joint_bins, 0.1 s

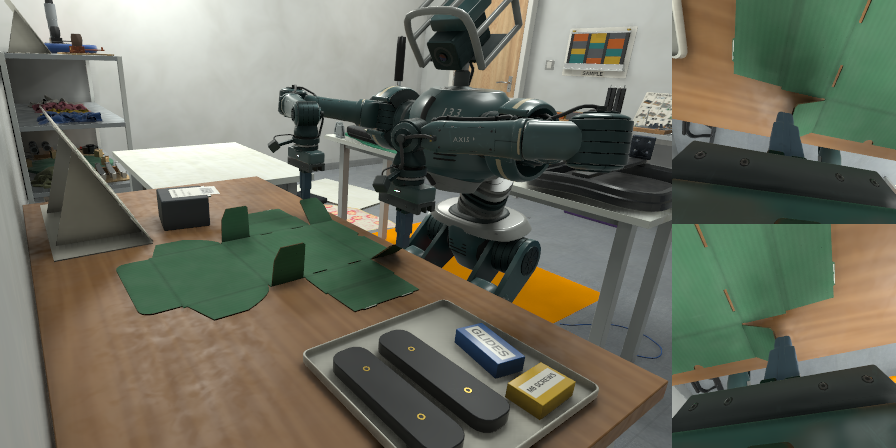R joints 98 52 -94 123 -84 90 -109, 371 -186 62, 0 -1 -100, 0 -100 1, 0. L joints 106 53 -102 123 98 -85 69, 369 192 63, -1 0 -100, 0 -100 0, 0. Torso joints 248. Base. Camera 965 807 399, -54 -77 -34, -82 56 3

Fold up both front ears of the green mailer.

133 121 127 126 133 127 133 0 130 120 131 126 132 127 133 0 127 128 128 128
